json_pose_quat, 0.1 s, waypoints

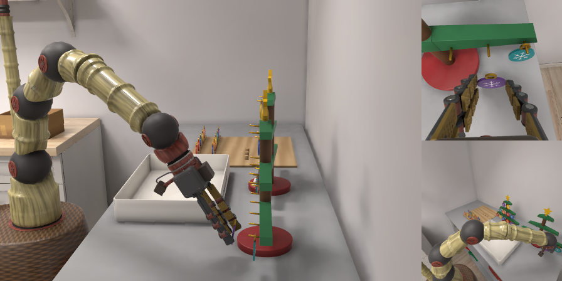R 560 -567 921, 50 -17 -85, -32 -95 0, 47. Base. Camera 351 -1554 1410, 17 95 -26, 98 -18 -3
{"arm": {"position": [0.560, -0.567, 0.921], "rotation": [0.046, 0.948, -0.158, 0.271], "gripper": 0.047}, "base": [0.000, 0.000, 0.000]}

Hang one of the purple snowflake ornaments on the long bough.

{"arm": {"position": [0.584, -0.573, 0.920], "rotation": [0.045, 0.948, -0.158, 0.271], "gripper": 0.044}, "base": [0.000, -0.001, 0.001]}
